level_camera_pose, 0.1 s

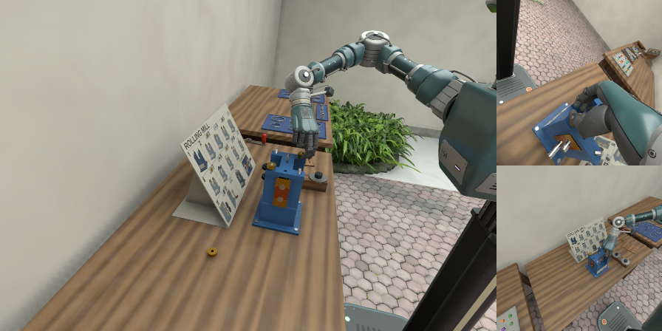R 207 376 778, 0 100 -1, 19 -1 -98, 10, tips 27 45 118, 24 70 126, 7 70 125, -10 40 64, -22 39 56. Base. Camera 1362, 4 49 87, 100 -8 0
R552594444500600499519499402010t500500500i500500500m500500500r500500500l500500500 B500500500

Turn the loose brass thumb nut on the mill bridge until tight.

R551595445499600500519500402050t483459505i500501500m500501500r500500502l500500501
